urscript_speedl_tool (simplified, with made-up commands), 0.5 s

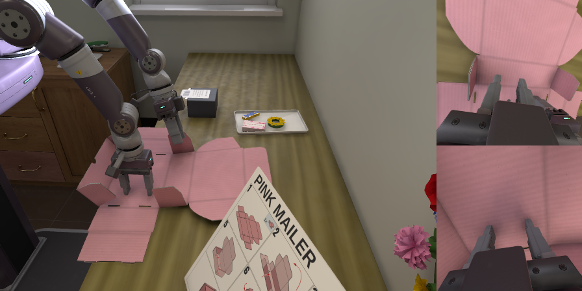R -225 588 640, 0 100 0, 100 0 -7, 55. L -120 495 761, 26 94 -22, -5 -22 -97, 30. Base. Camera 1383, 0 57 82, 100 1 0

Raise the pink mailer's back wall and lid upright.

right: speedl(in_tool([0.000, 0.000, 0.000, 0.00, 0.00, 0.00]), a=5)
right: rq_move(106)
left: speedl(in_tool([0.007, -0.011, -0.001, 0.02, -0.01, 0.28]), a=5)
left: rq_move(255)
set_base([0.000, 0.000, 0.000])
